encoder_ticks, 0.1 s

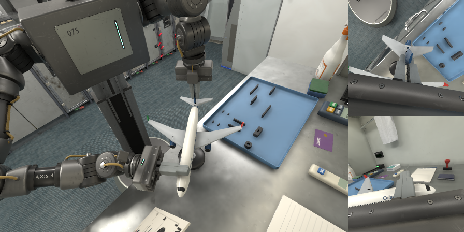R joints 63 30 -104 103 41 -19 -123, 619 -14 153, 73 68 10, 68 -73 0, 0. L joints 118 27 -111 127 -69 15 142, 426 183 171, 1 0 -100, 72 69 1, 5. Torso joints 804. Base. Camera 807 -120 574, -61 33 -72, 57 81 -11
2760,2395,869,3215,2516,1827,643,0,3394,2360,786,3496,1262,2219,3660,5,804,0,0,2048

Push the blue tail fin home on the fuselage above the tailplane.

2755,2391,868,3208,2518,1831,642,0,3390,2361,784,3497,1262,2213,3659,0,804,0,0,2048
